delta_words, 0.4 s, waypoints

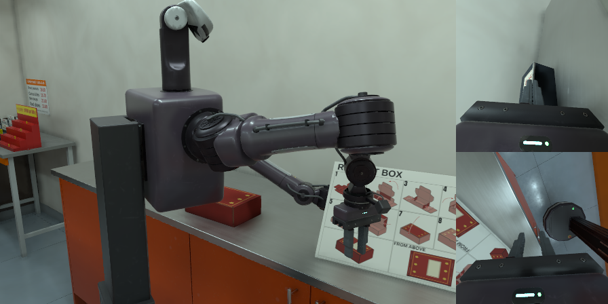R 301 492 974, 0 100 0, -90 0 -44, 30. L 516 535 1372, 97 21 15, -16 94 -30, 0. Base. Camera 620, -1 24 97, 100 2 0

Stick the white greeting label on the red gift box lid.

R right 0 tipaway 0 L left 6 up 36 away 3 tipaway 0 B500500500
